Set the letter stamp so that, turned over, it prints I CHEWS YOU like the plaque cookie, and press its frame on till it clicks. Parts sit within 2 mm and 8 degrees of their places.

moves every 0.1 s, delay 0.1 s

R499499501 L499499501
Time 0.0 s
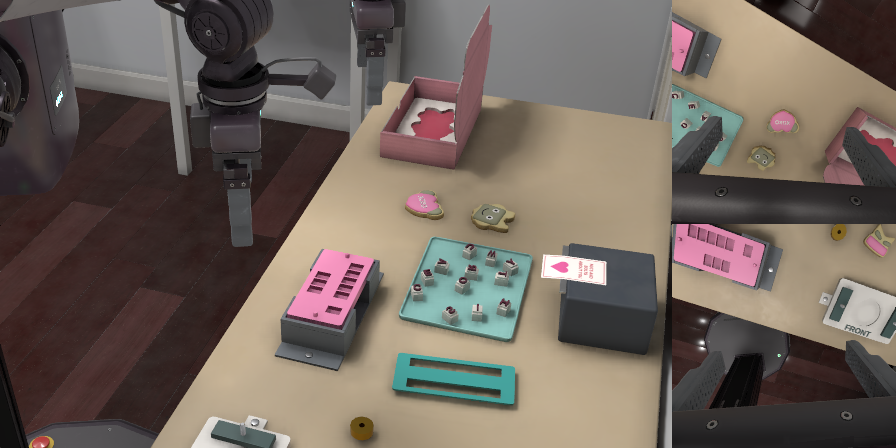C535 R475639454500600500508500400110e420559403 L512644542500600500492500600110e449563584

B501500496
B504499485
B509498471
B513498458
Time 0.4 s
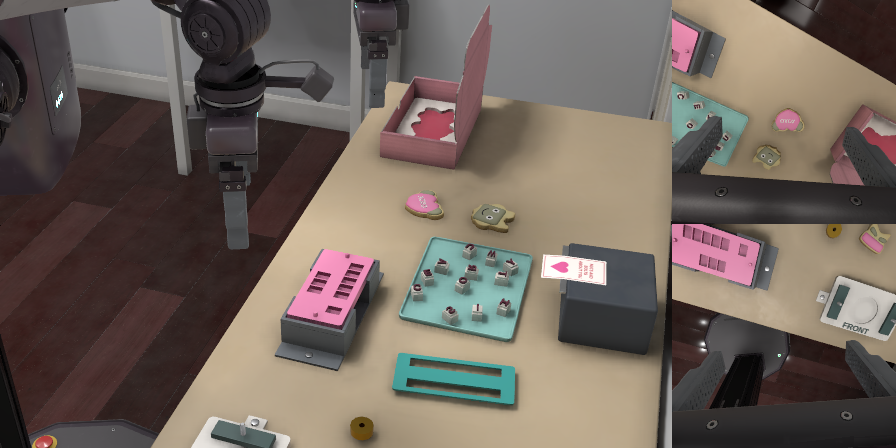C535 R475639452500600500505500400110e419559403 L514644538500600500495500600110e451563582

L500501499 B516497447
B519496438
B521496432
B521496429
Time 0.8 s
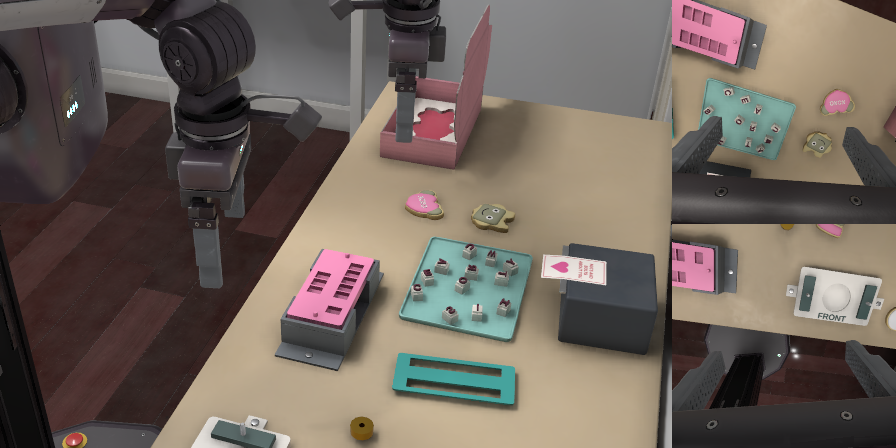C535 R471639435500600500488500401110e408559397 L525645513500600500512500599110e469563569

B521496430
B520496433
B518496439
B515496449
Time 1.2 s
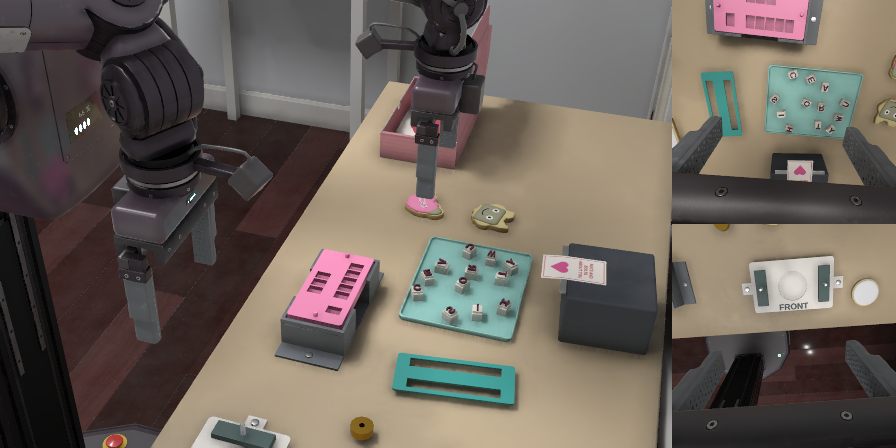C535 R462639415500600500467500406110e392559392 L531644480500600500533500594110e489563547

B512497460
B508499473
B504500487
hold
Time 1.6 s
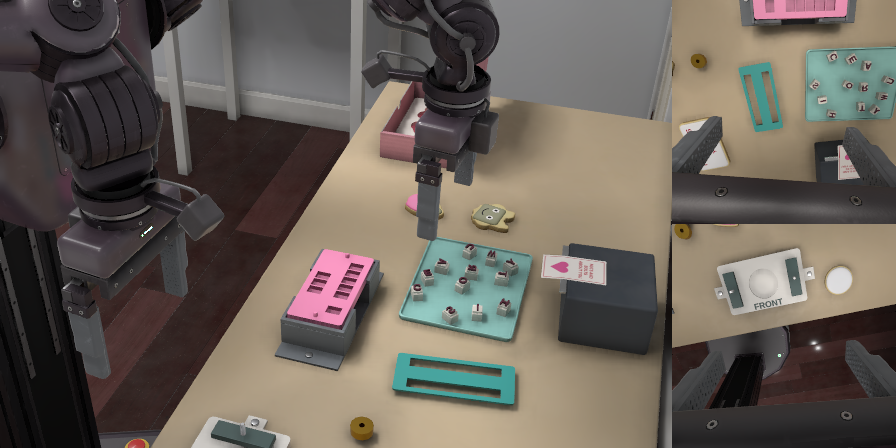C535 R456639406500600500457500410110e382559390 L532644463500600501543499590110e498563532

R499499503
hold
hold
hold
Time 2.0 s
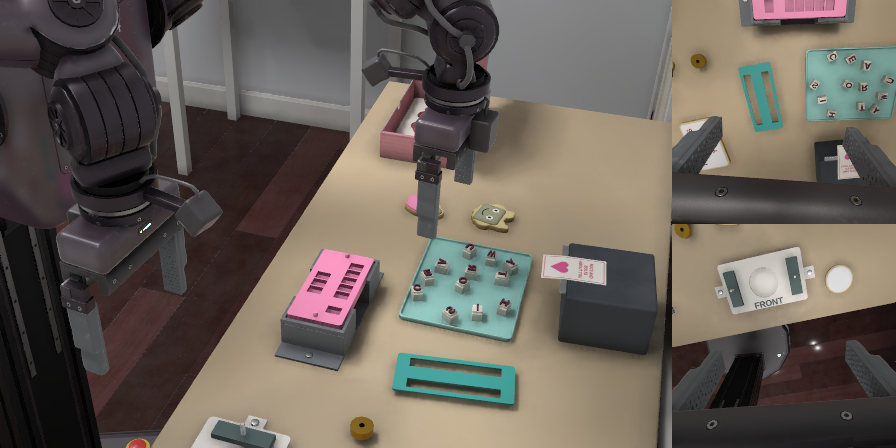C535 R456639407500600500457500410110e382559390 L532644464500600500543500590110e498563531

hold
hold
hold
L507500510500508500460
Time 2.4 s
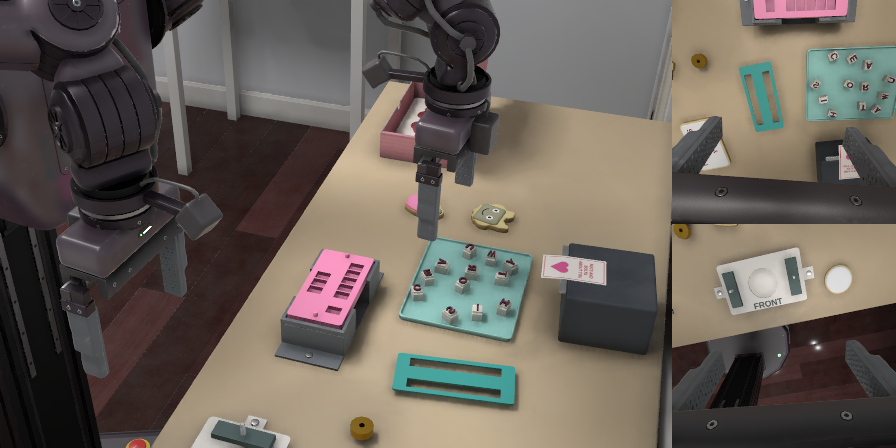C535 R456639406500600500457500410110e382559390 L532645463500600500543500590110e498563531

L515502518500519500460
L518506520500532500460
L517510520500542500500
L515514517500547500460e506506507
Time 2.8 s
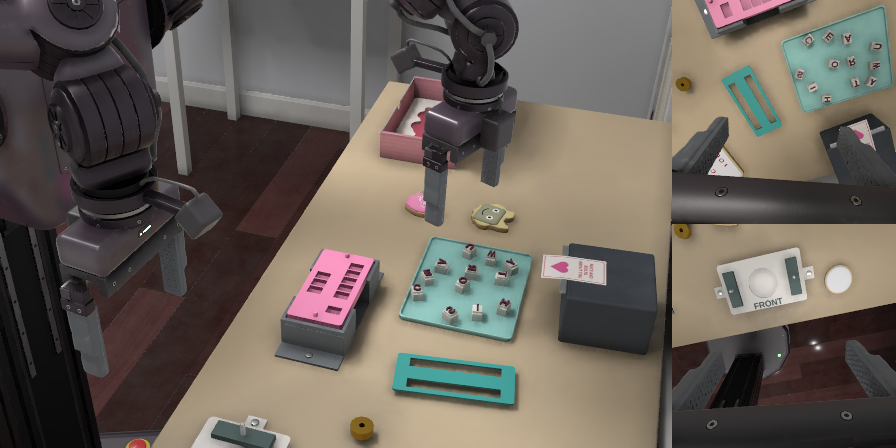C535 R456639406500600500457500410110e382559390 L538647470500600501573500568092e499562534

L512517515499549500460e510511507
L510520512500549500460e512515506
L508522511500549500463e513517504
L506524509500549500500e512517503
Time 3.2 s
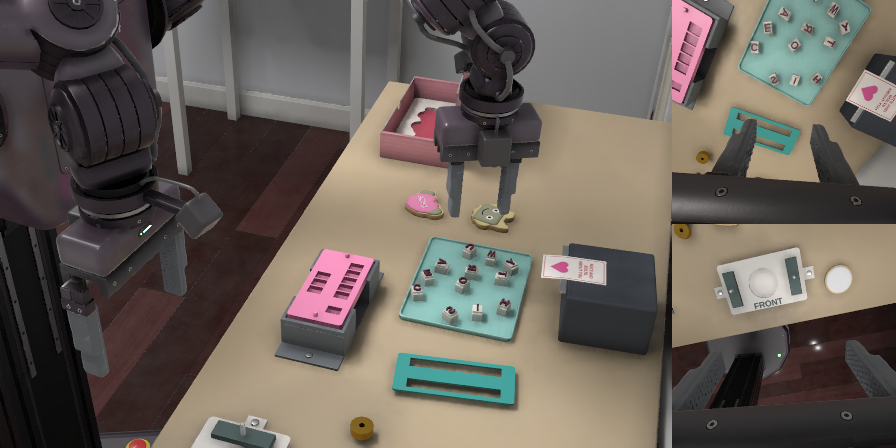C535 R456639406500600500457500410110e382559390 L543655475500600500600500501042e502566538

L505524507500548500500e511518502
L504524506500548500500e510517501
L503525505499549499500e510518501
L502525504499549499500e509518500
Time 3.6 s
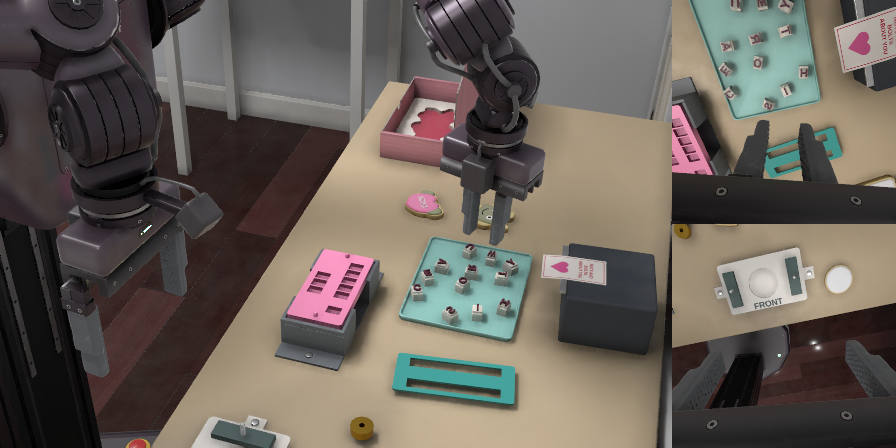C535 R456639406500600500457500410110e382559390 L546666478500600500574501433026e507573540

L501525503500548500500e508518498
L501527502500548500500e508518497
L500529502500546500500e509522498
L500527502500531500500e507520498
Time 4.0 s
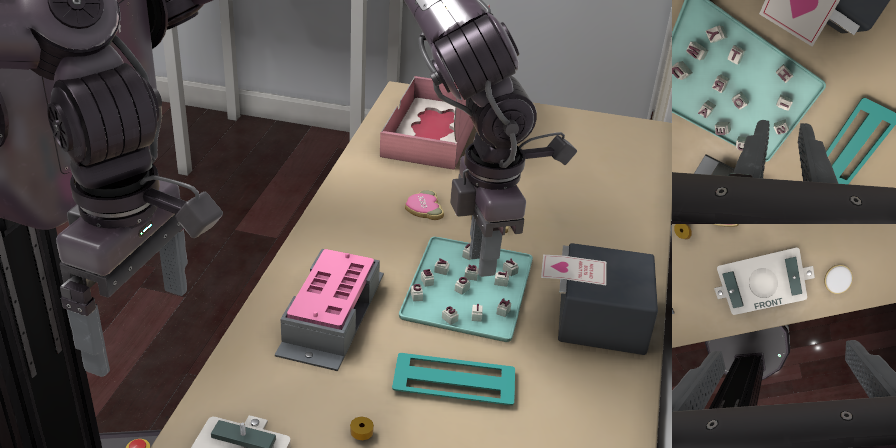C535 R456639406500600500457500410110e382559390 L547678479500600500509500400026e511581540

L500523502500516500500e504514497
L499513501
L499504501
L499499501499500499500
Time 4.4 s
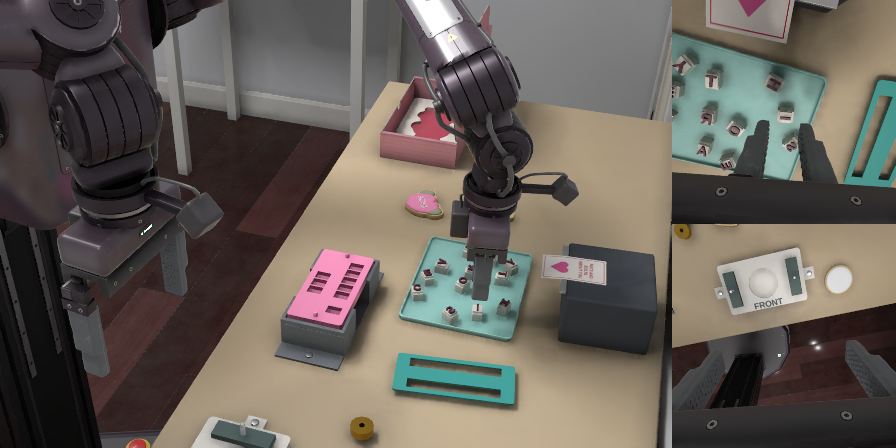C535 R456639406500600500457500410110e382559390 L547687479499600501487500401026e513587539

hold
L500499501500500500500
hold
hold
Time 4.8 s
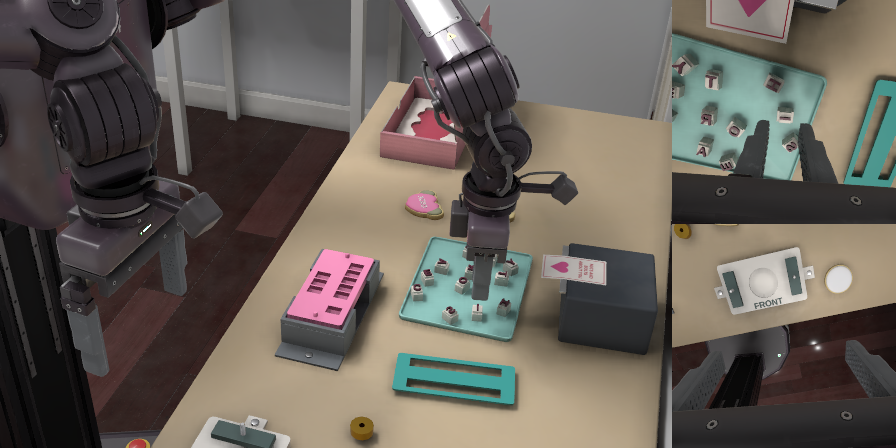C535 R456639406500600500457500410110e382559390 L547687479500600500486500401026e513587540

hold
hold
L498499502
L498498502
hold
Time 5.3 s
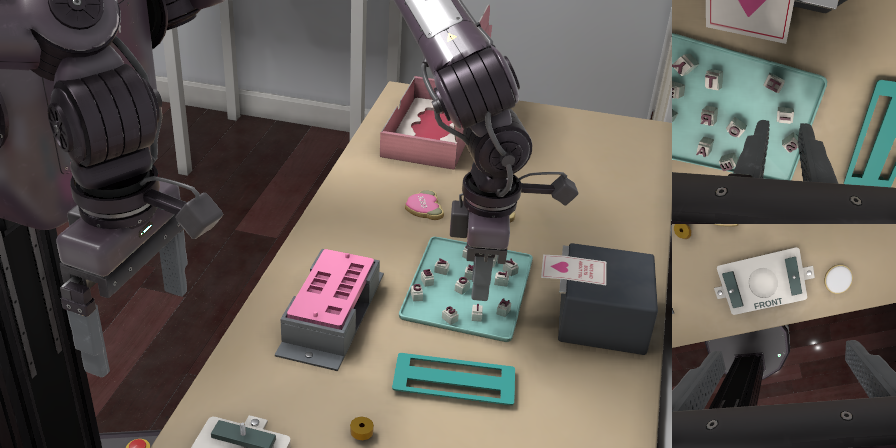C535 R456639406500600500457500410110e382559390 L547687479500600500486500401026e513587540

hold
hold
L499505501
L500511500500501500500e503512497
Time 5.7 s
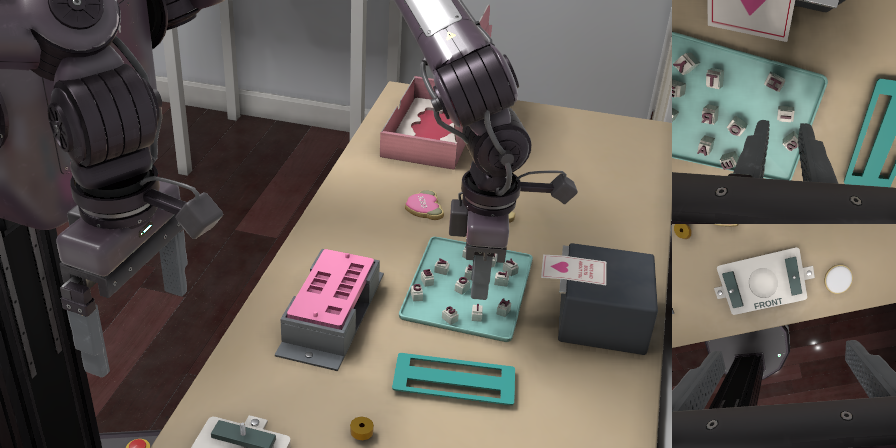C535 R456639406500600500457500410110e382559390 L547687479500600500486500401026e513587540

L500514500e505518497
L499515501500501500500
L499513501
L499509501
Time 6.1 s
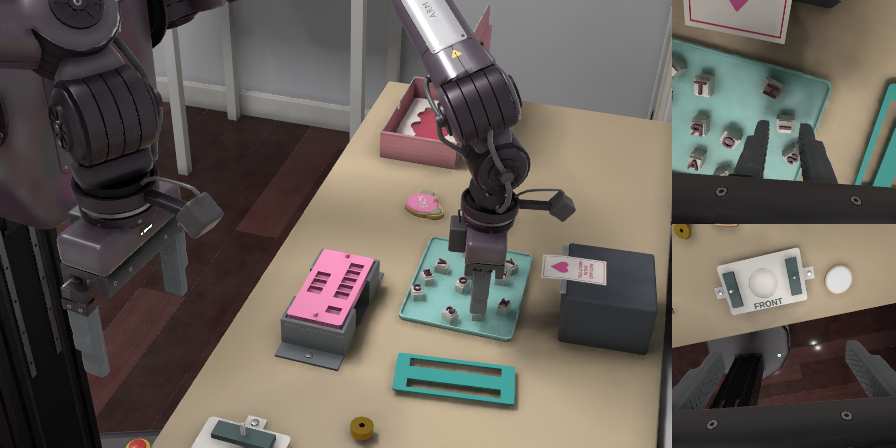C535 R456639406500600500457500410110e382559390 L547693479500600500485500401026e514592540

L499505500
L499504501
L499503501
L499502501
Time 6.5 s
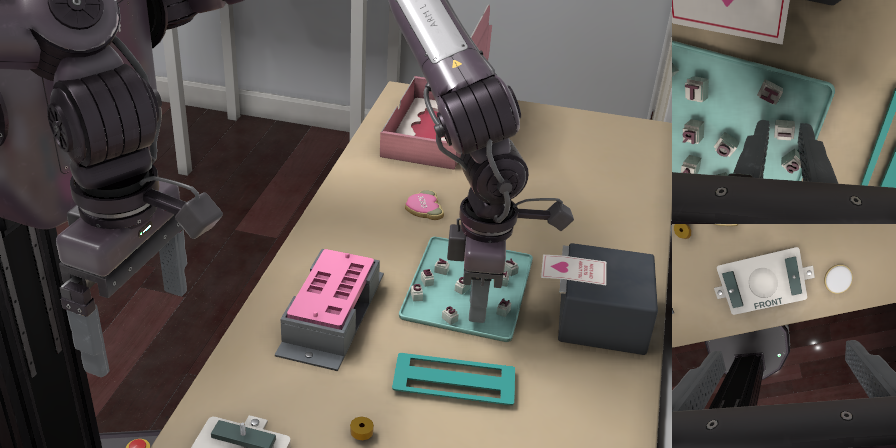C535 R456639406500600500457500410110e382559390 L547696479500600500485500401026e515594539

hold
hold
L499499501500500500474
hold
hold
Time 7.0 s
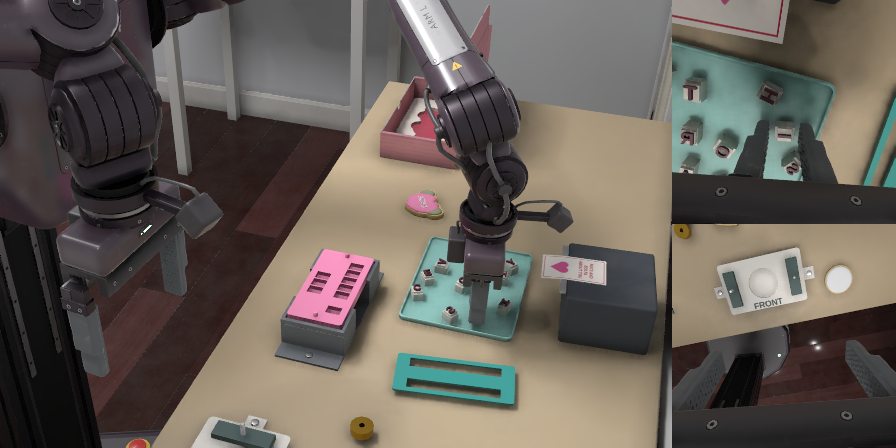C535 R456639406500600500457500410110e382559390 L547696479500600500485500401026e515595539

hold
hold
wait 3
L499488501
L498475501500497500500
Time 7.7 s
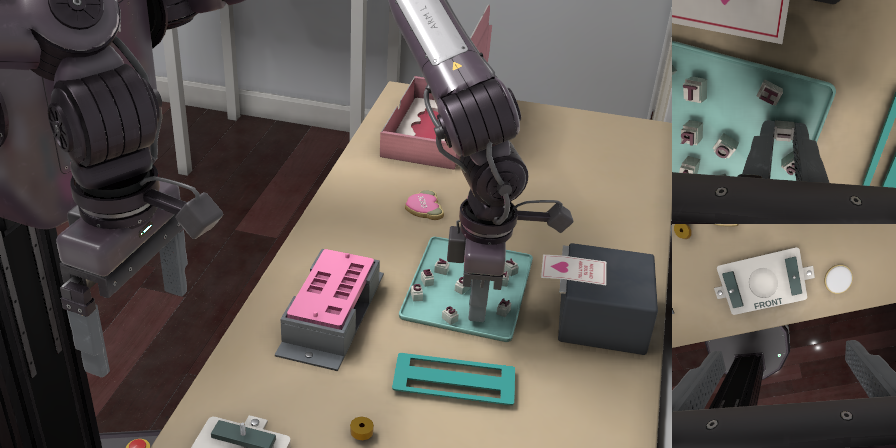C535 R456639406500600500457500410110e382559390 L547696479500600500485500401017e515594539

L488463499500485500500
L475459497500471500500
L460468494500460500500
L450482492500455500500e499497505
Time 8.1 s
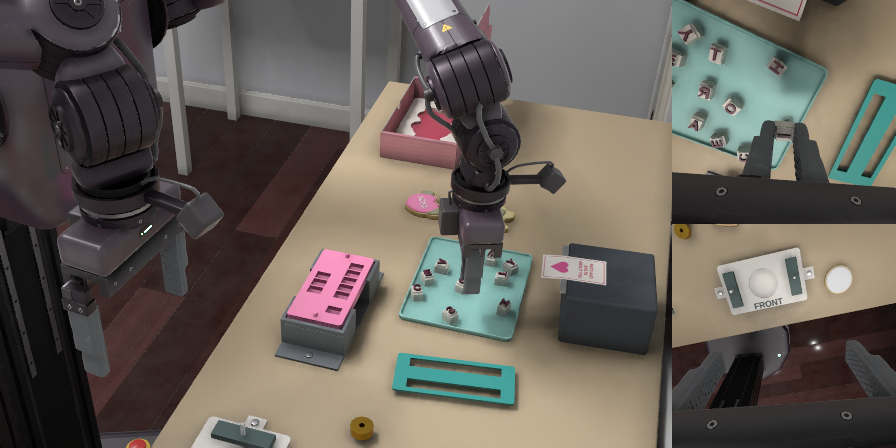C535 R456639406500600500457500410110e382559390 L542682478500600500508500400017e514589543

L446492491500453501500
L445497490500452501500
L445500490500453501500e498495488
L448500491500458500500e494484484
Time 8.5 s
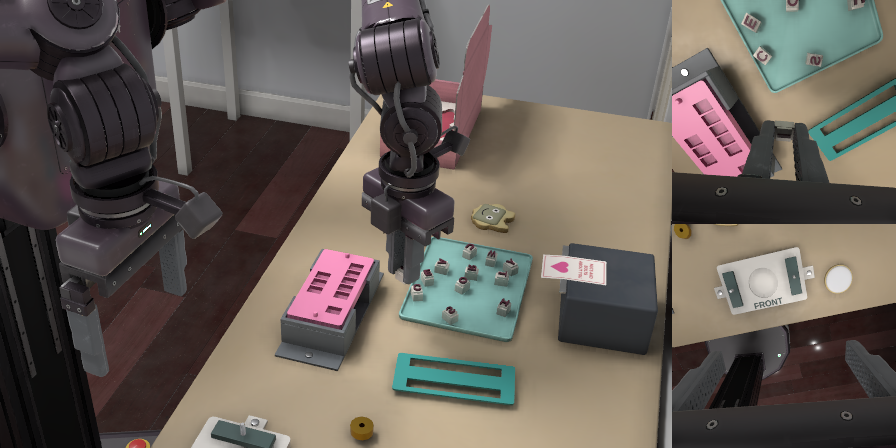C535 R456639406500600500457500410110e382559390 L519677474500600500571500430017e514590545

L459502494500472500500e495488485
L472504497500486501500e496491488
L486503499500494501500e497494493
hold
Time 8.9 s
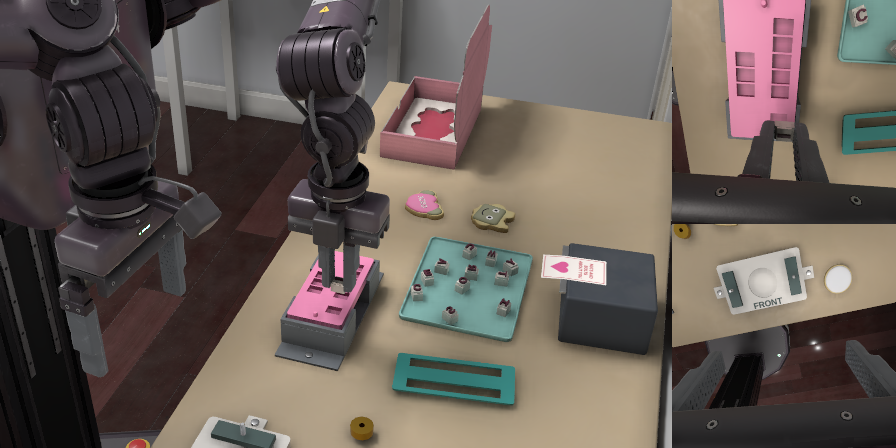C535 R456639406500600500457500410110e382559390 L501678470500600500594500467017e512584539

hold
hold
L500506500
L500513499
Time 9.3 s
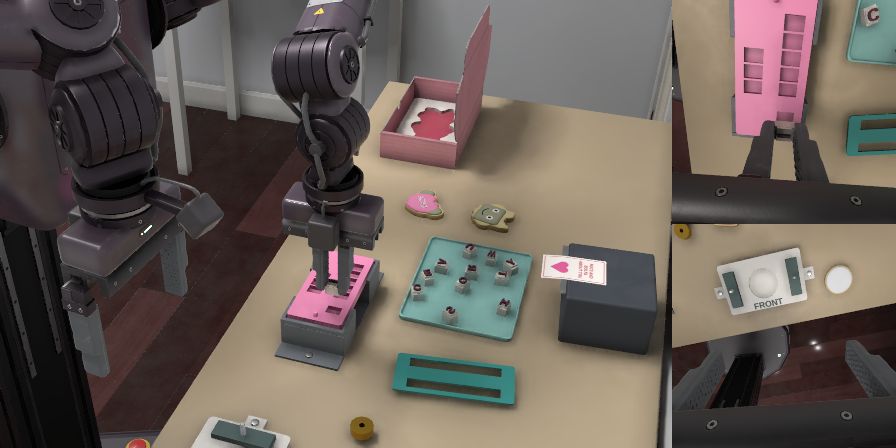C535 R456639406500600500457500410110e382559390 L500678470500600500595500468017e511583538

L500512499
L500508500
L500506501
L499506502
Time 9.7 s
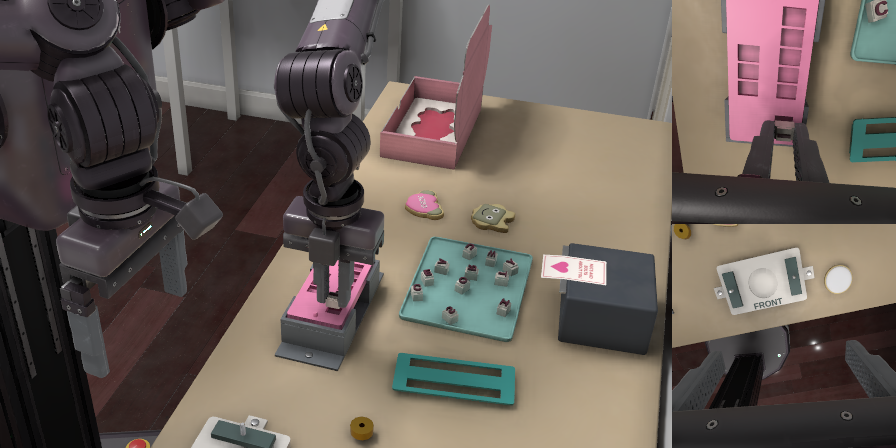C535 R456639406500600500457500410110e382559390 L500683469500600500595500468017e512586537

L499505502
L499504501
L500504501
L500504501
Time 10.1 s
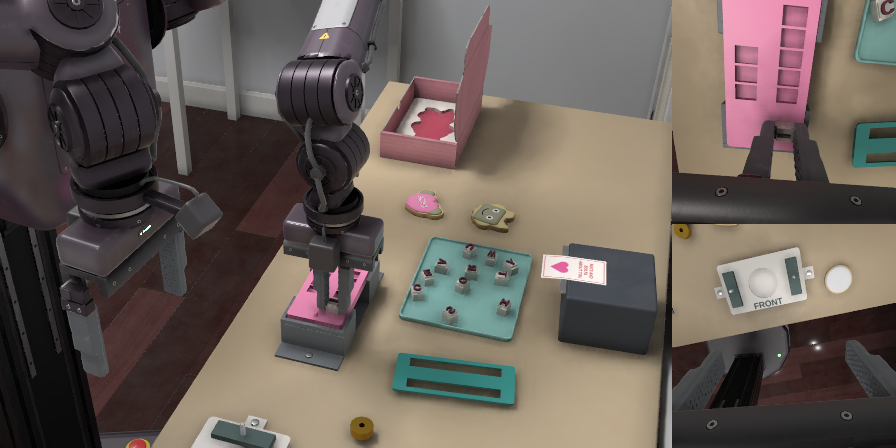C535 R456639406500600500457500410110e382559390 L500686469500600500595500468017e512587536

hold
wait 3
L499500501500500500510
hold
hold
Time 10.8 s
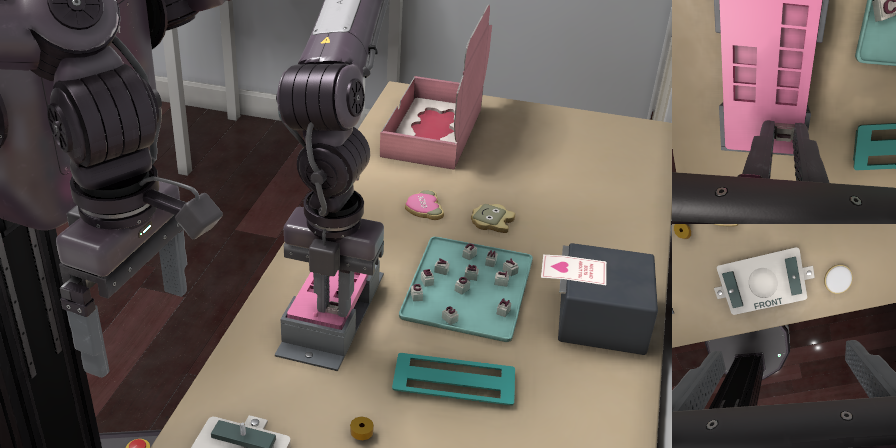C535 R456639406500600500457500410110e382559390 L500687469500600500595500468017e513588536

hold
hold
hold
L500492502
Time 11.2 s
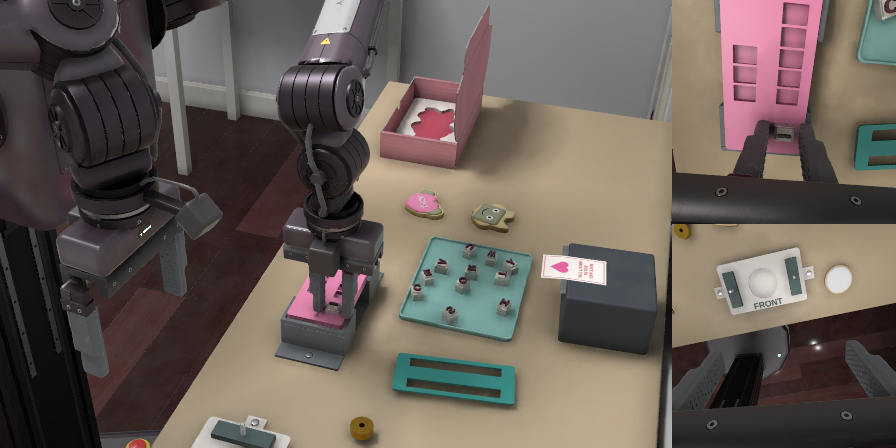C535 R456639406500600500457500410110e382559390 L500687469500600501595500468027e513588536

L500480502500501500500
L510476509500511500500
L527480521500528500500e497483525
L540489530500541500500e496484530
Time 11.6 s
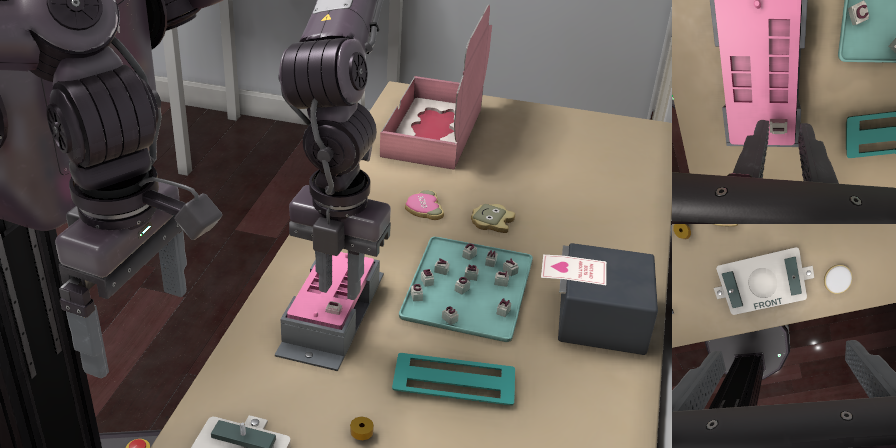C535 R456639406500600500457500410110e382559390 L503679472500600501590500456027e512584539

L545498534500547500500e496490529
L543510532500549500500e498497522
L538523528500549500500e501504513
L527530520500538500500e505512505
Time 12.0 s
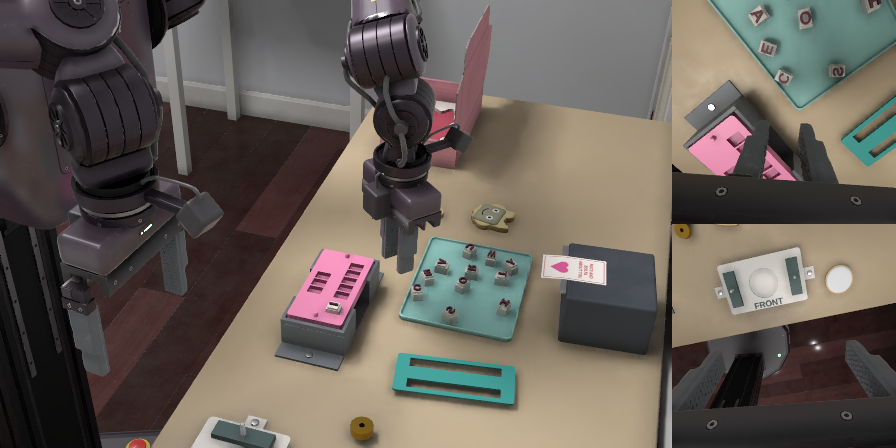C535 R456639407500600500457500410110e382559390 L523681486500600500539500408027e510580551

L512529510500521500500e508520501
L503520503500509499500e507519499
L500509501e503509499
L499501501e500500498
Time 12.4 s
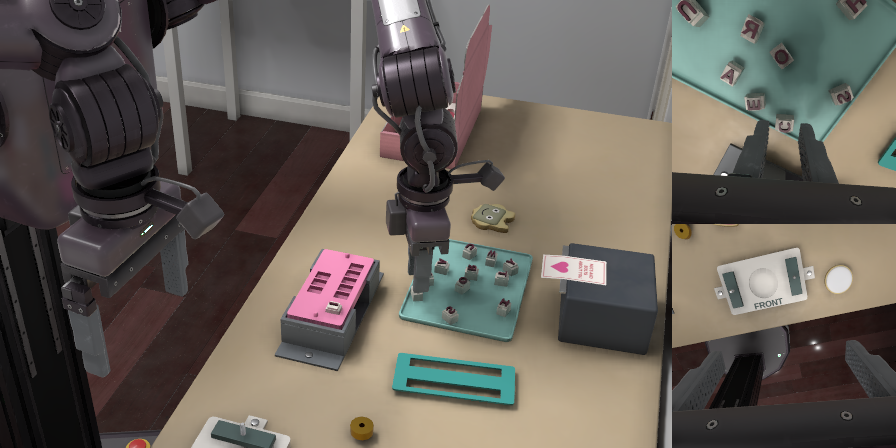C535 R456639406500600500457500410110e382559390 L528692489500600500511500401027e513586553

Le500500498
hold
hold
hold
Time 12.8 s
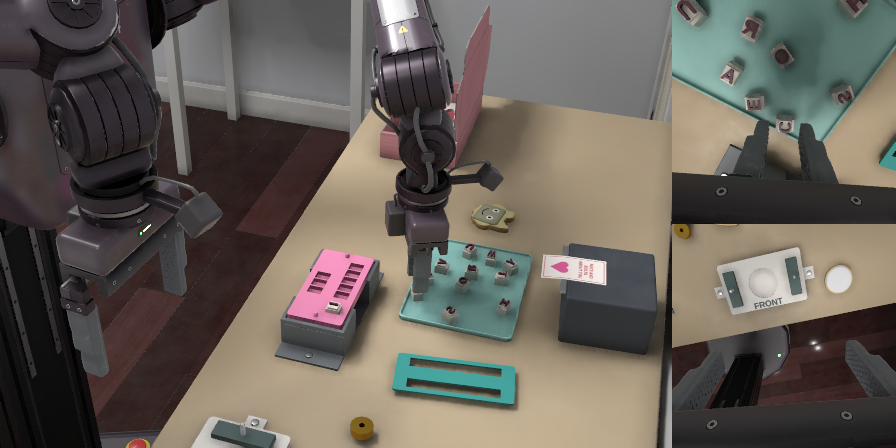C535 R456639406500600500457500410110e382559390 L528692489500600500511500401027e513587553

L499503500
L499506500e503509499
L499507501e504512500
L499507501e503510500
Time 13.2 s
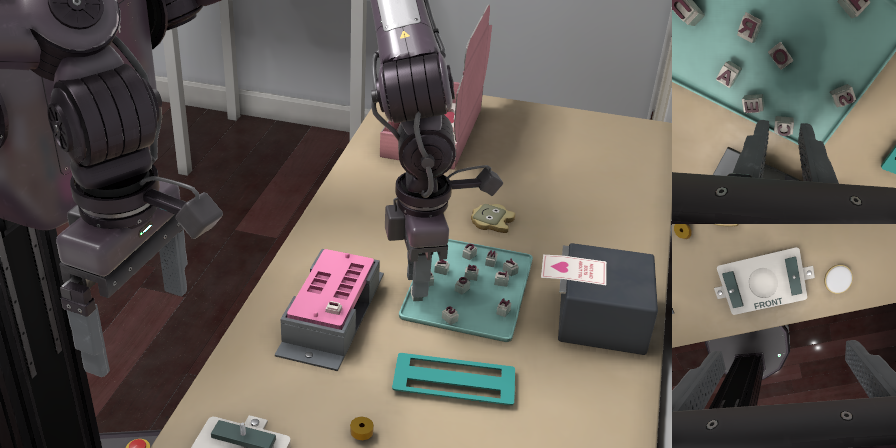C535 R456639406500600500457500410110e382559390 L528694489500600500511500401027e513588553

L500506501
L499504501
hold
hold
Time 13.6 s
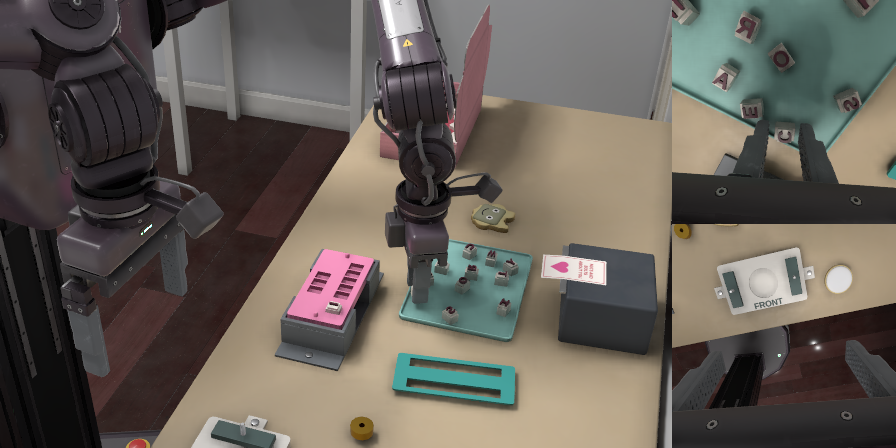C535 R456639406500600500457500410110e382559390 L528696489500600500511500401027e514591553

L500499500500500500473
hold
hold
hold
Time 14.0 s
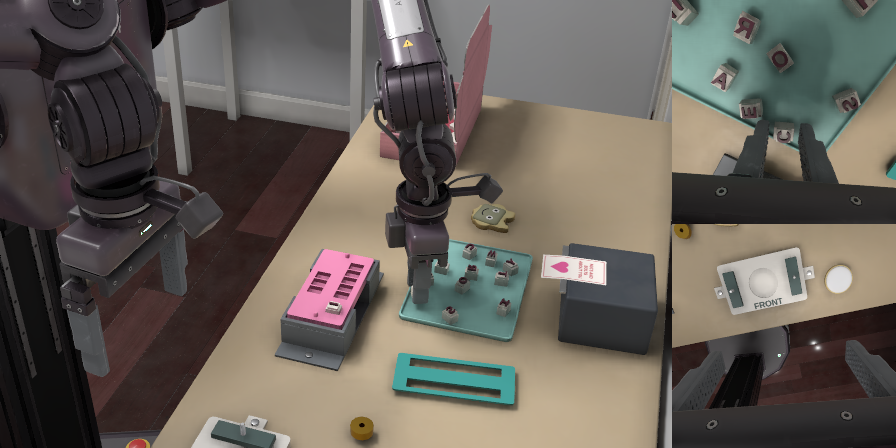C535 R456639406500600500457500410110e382559390 L528696489500600500511500401027e514591553

hold
hold
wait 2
L499488501499499500500
L497475501499496500500
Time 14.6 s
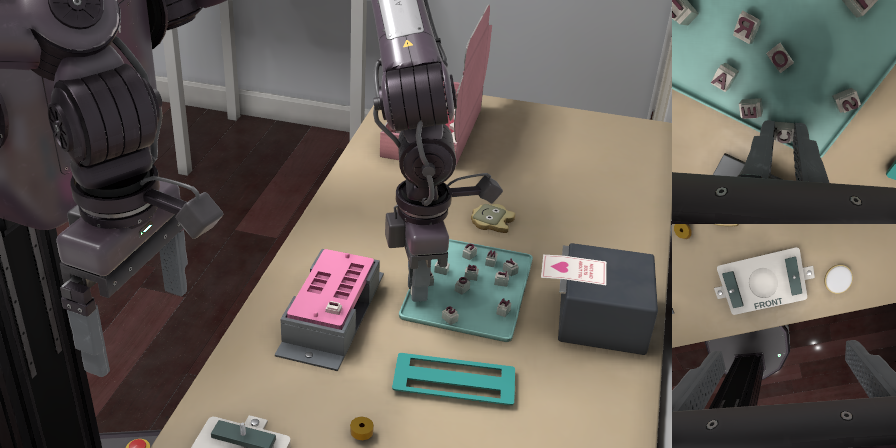C535 R456639406500600500457500410110e382559390 L528696489500600500511500401017e514591553

L491466498500483500500
L482463493501468500500
L472470487500458500500
L464480483500454500500e500496488
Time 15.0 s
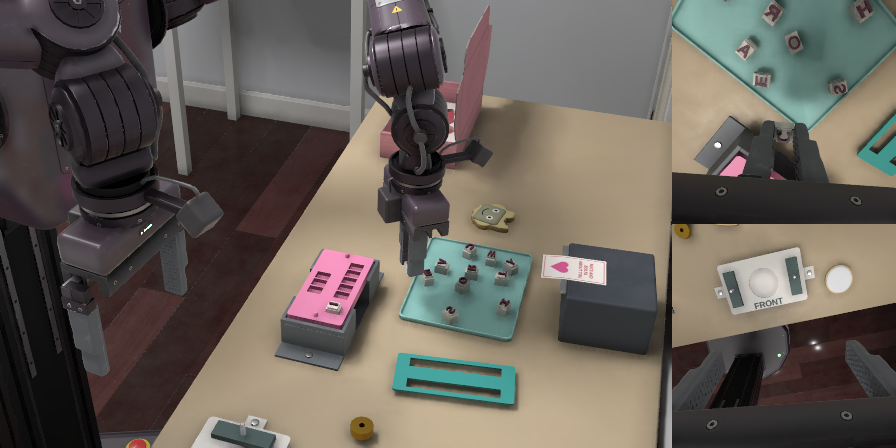C535 R456639407500600500457500410110e382559390 L524683488500600500537500407017e512587556

L460491483500454501500e502501483
L460497483500456501500e502502480
L469505487500468501500e500498480
L480511492500481500500e500499484
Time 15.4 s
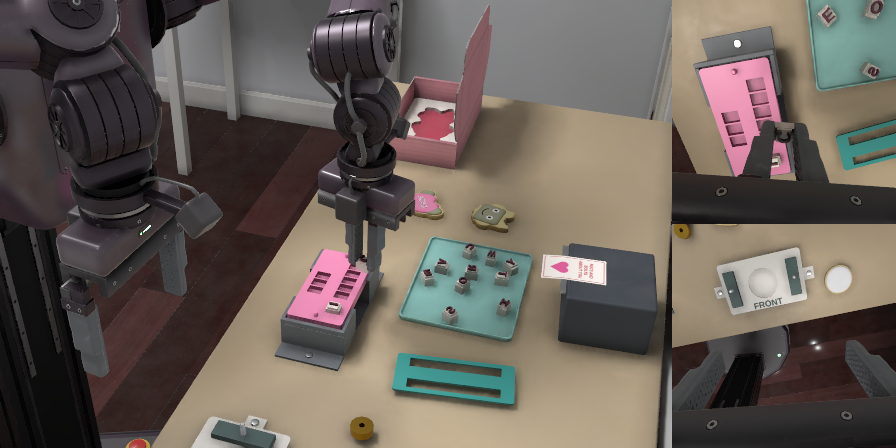C535 R456639406500600500457500410110e382559390 L508677480500600500588500452017e513586550

L490509496499491500500e501503492
Le500501497
hold
L499499502500500500500
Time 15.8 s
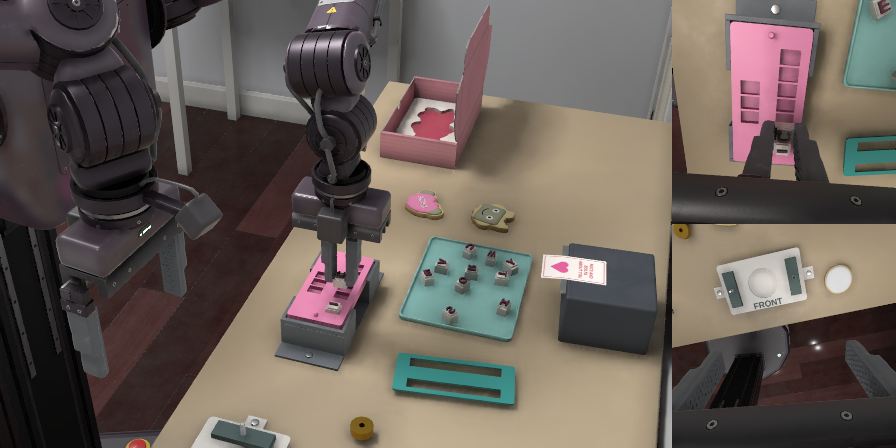C535 R456639406500600500457500410110e382559390 L502681477500600500595500468017e513586546

hold
L500500501
L500504501
L500509501
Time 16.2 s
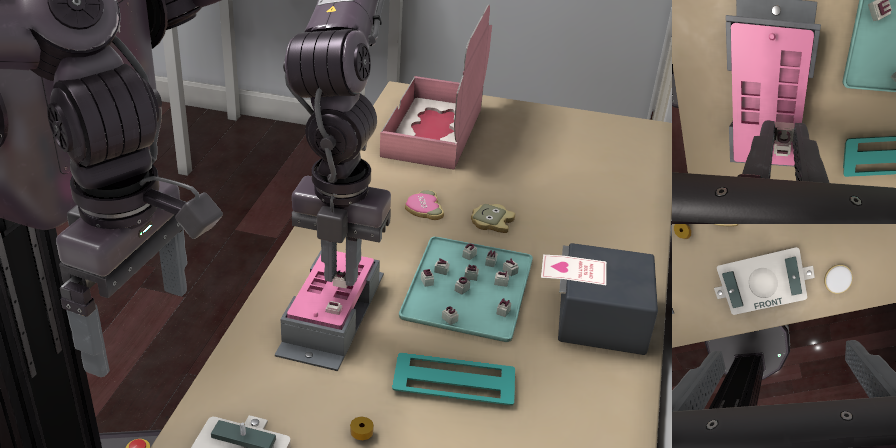C535 R456639406500600500457500410110e382559390 L502681477500600500595500468017e513586546

L500509501
L500507501500500500500
L499505501
L499504501
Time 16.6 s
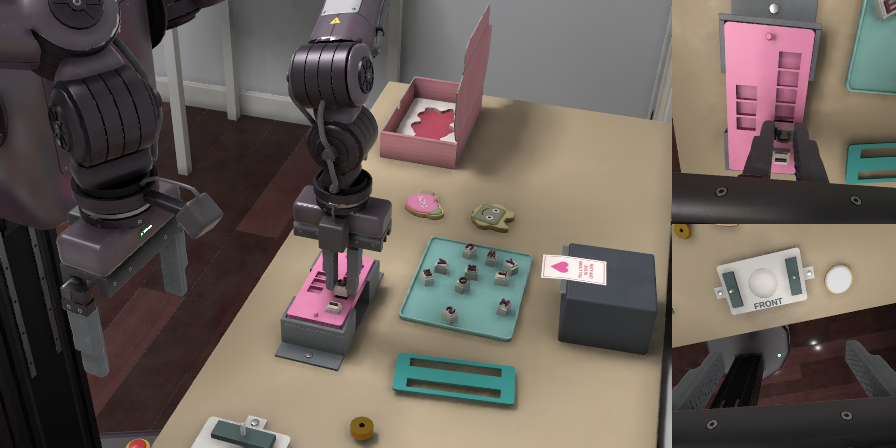C535 R456639406500600500457500410110e382559390 L503685477500600500595500468017e513588545

L499504501
L499504501
hold
hold
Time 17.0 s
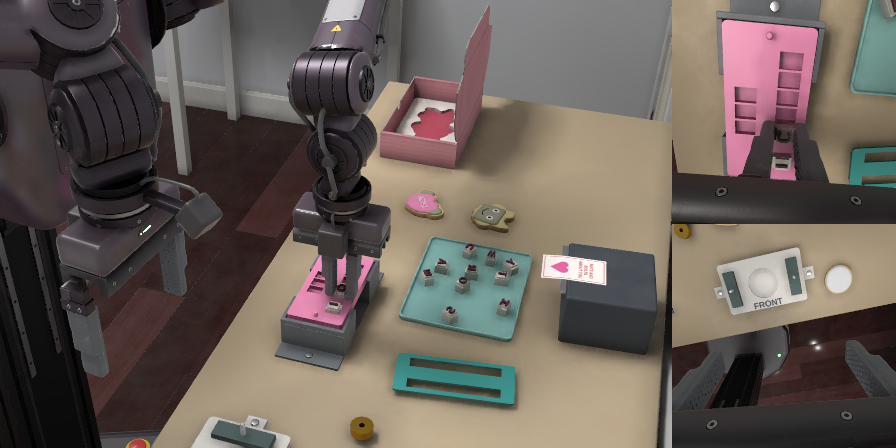C535 R456639406500600500457500410110e382559390 L502687477500600500595500468017e514589544

hold
hold
L500500501500500500510
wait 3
L500494501
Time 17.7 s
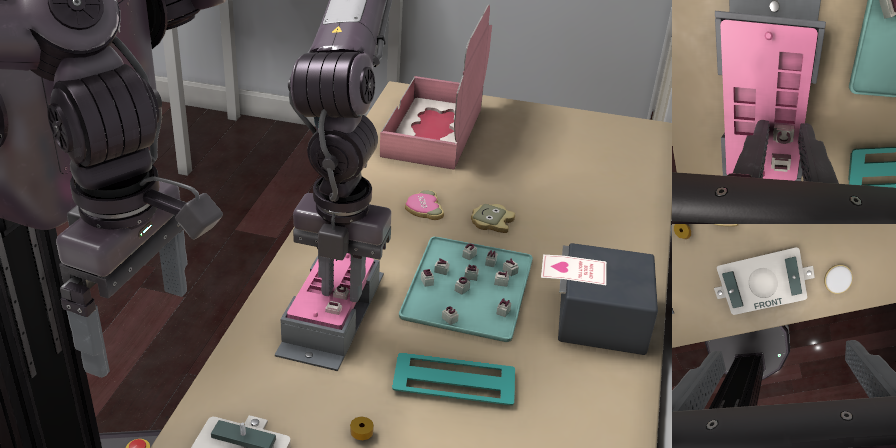C535 R456639406500600500457500410110e382559390 L503687477500600500595500468027e514589544

L500482501
L511476502500493500500
L533479504500478500500e495484508
L552486505500466500500e496489507
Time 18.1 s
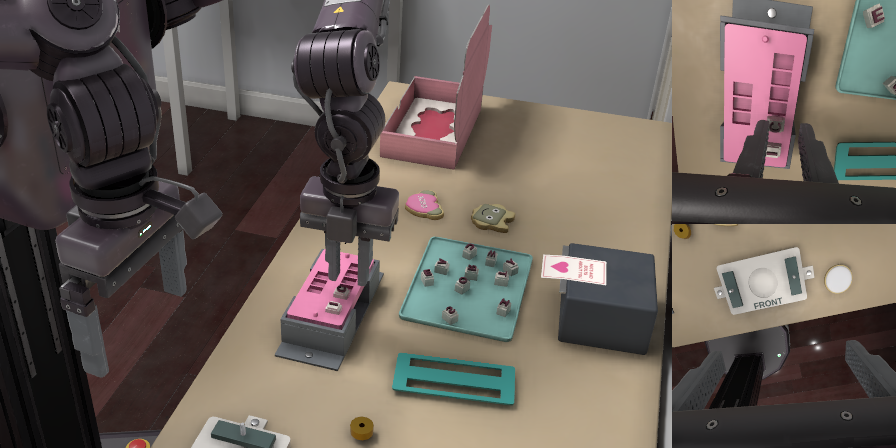C535 R456639406500600500457500410110e382559390 L507680477500600500597500477027e513586546

L562494506500458500500e501502504
L565500507500454500500e504511498
L565502507500453499500e504512492
L560510507500454499500e505517485
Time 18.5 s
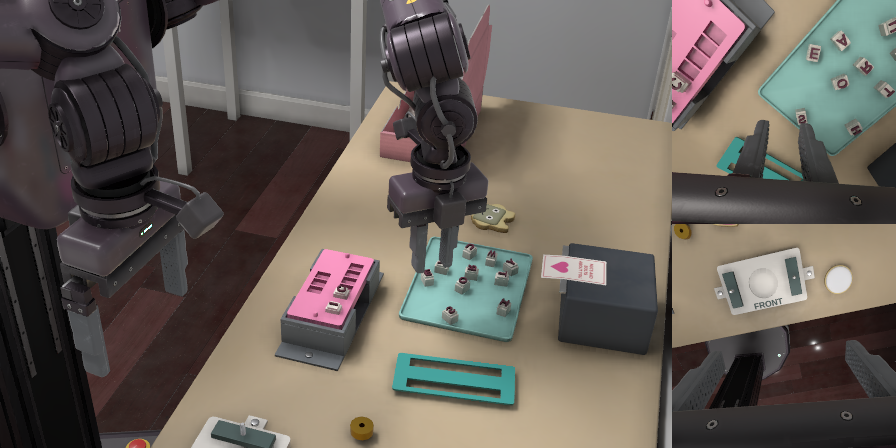C535 R456639406500600500457500410110e382559390 L535677480499600500591501541027e513586548

L552522505500457499500e506524481
L537531504500467499500e505526481
L518531502500482499500
L505522501
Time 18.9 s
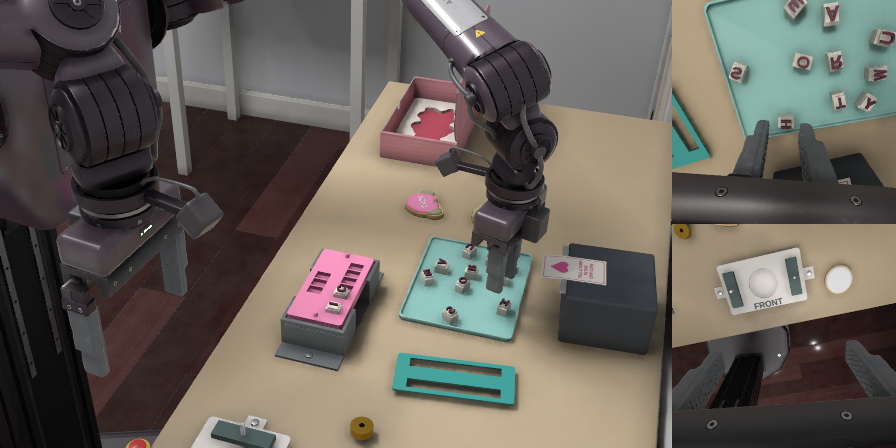C535 R456639406500600500457500410110e382559390 L555688482500600500554500584027e515594541

L500509501
L498502501500500500500
hold
hold
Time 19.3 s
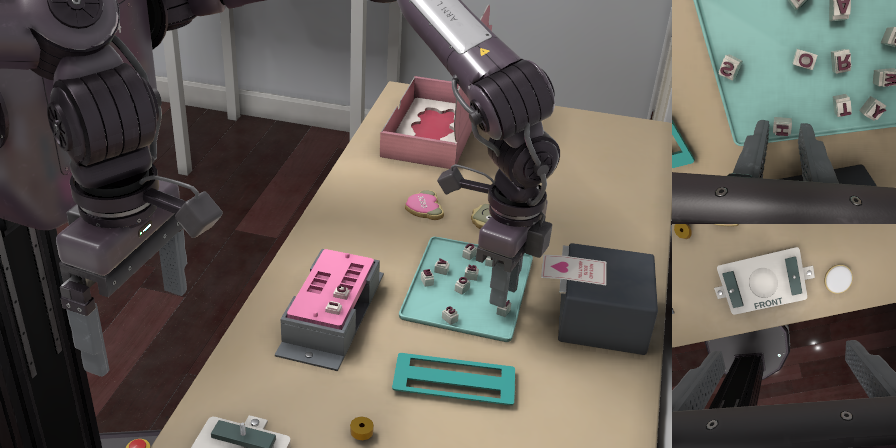C535 R456639407500600500457500410110e382559390 L555692482500600500552500585027e515598540

hold
L499503500
L499506500
L499507501
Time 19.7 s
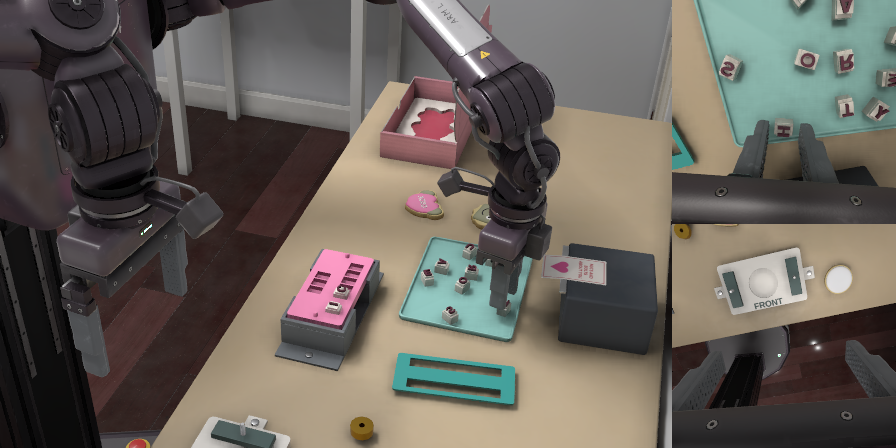C535 R456639406500600500457500410110e382559390 L555693482500600500552500585027e515598540

L499506501499499499500
L499505501
L499503501500500500500
L499501501
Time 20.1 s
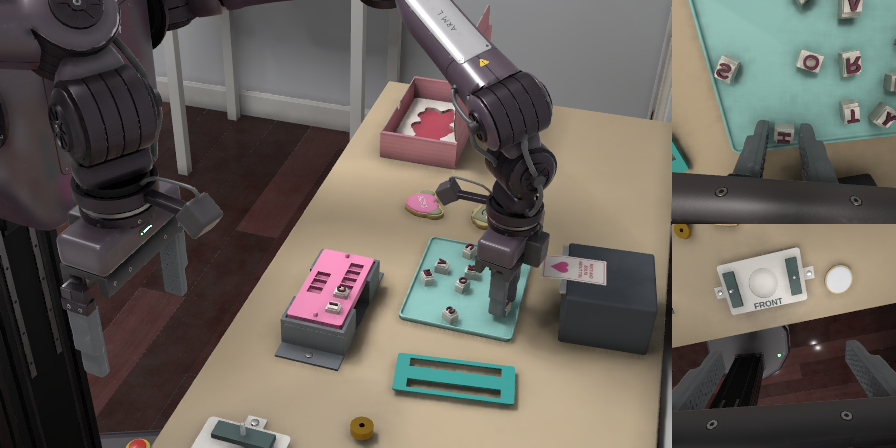C535 R456639406500600500457500410110e382559390 L555696482500600500552500586027e516600540

hold
hold
L499499501500500500473
hold
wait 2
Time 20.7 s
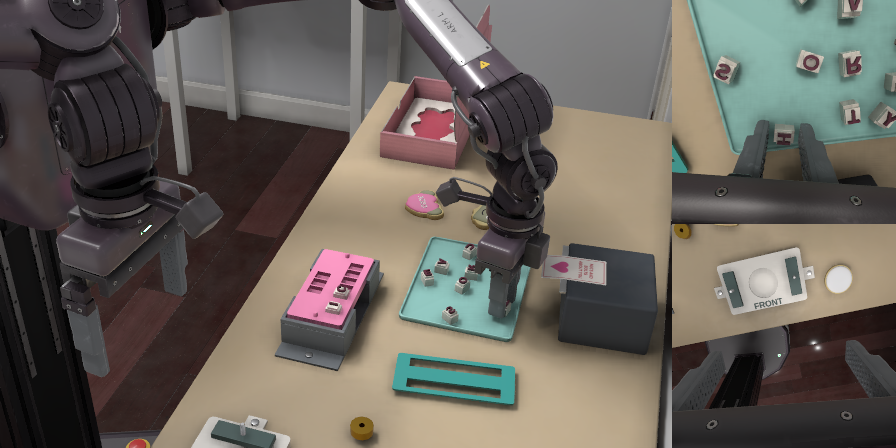C535 R456639406500600500457500410110e382559390 L555696482500600500552500585027e516600539

hold
hold
L499500501
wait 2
L499488501
L497475501500502500500
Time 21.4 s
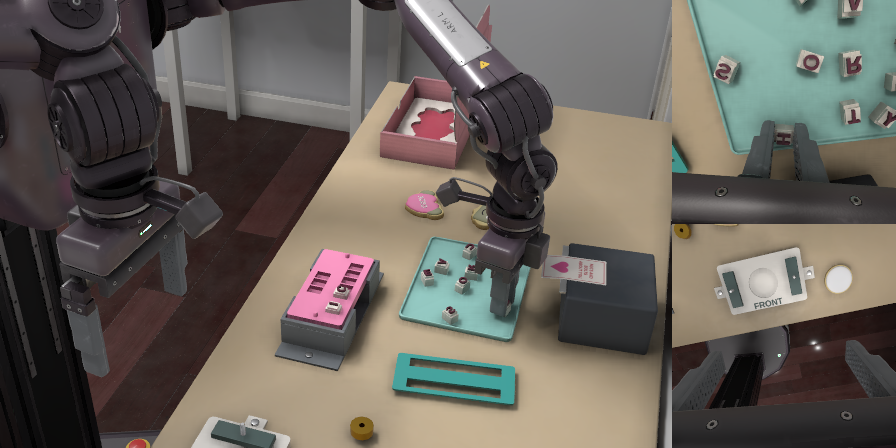C535 R456639406500600500457500410110e382559390 L555696482500600500552500585017e516600539

L486463501500514500500
L471458501500528500500e495471513
L455467501500538500500e494472517
L442482502500545501500e494479517
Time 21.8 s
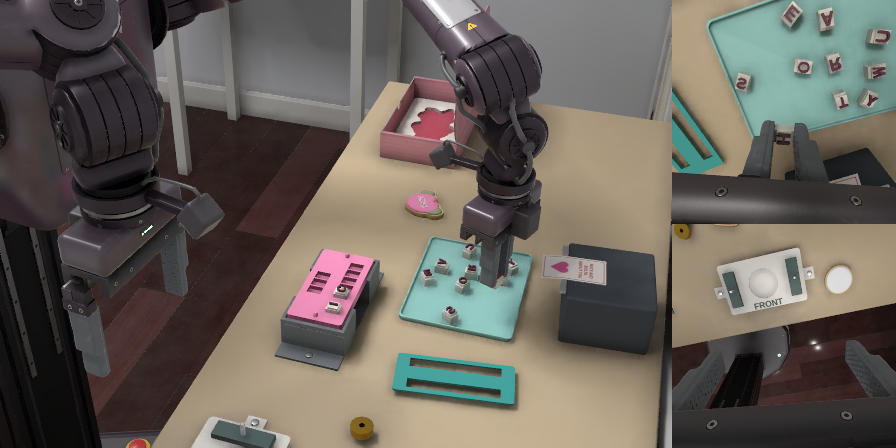C535 R456639406500600500457500410110e382559390 L549682482500600500569500572017e514591544

L437494501500547501500e495486513
L437499501500547500500e496490507
L439500501500545500500e496490502
L443501501500540501500
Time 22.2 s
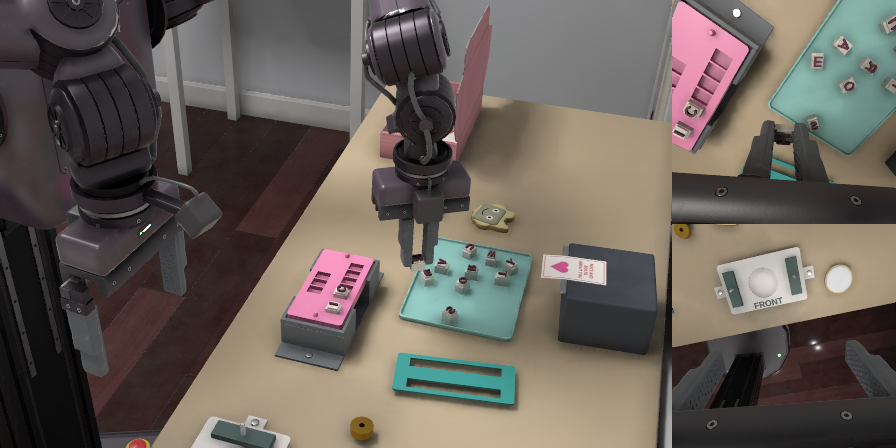C535 R456639406500600500457500410110e382559390 L523677482501600500600499510017e512584551

L458507501500526501500
L476512500500511501500
L490509500500503501500
hold
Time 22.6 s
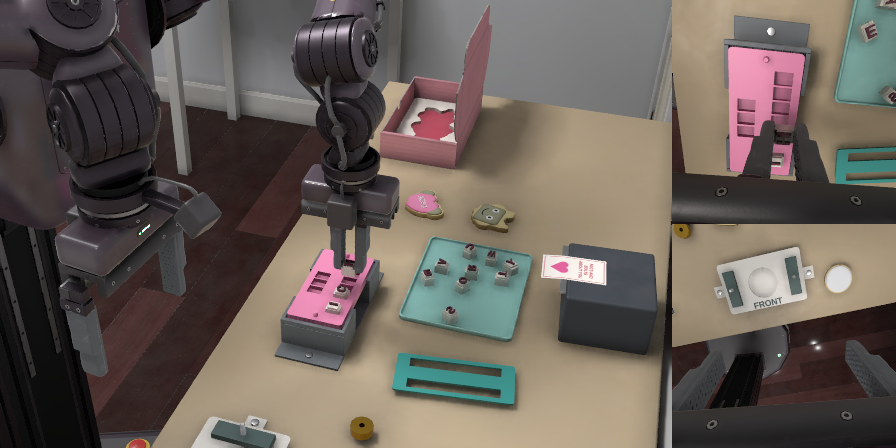C535 R456639406500600500457500410110e382559390 L504680481500600500595500469017e511583550

hold
hold
L499504501
L499509501
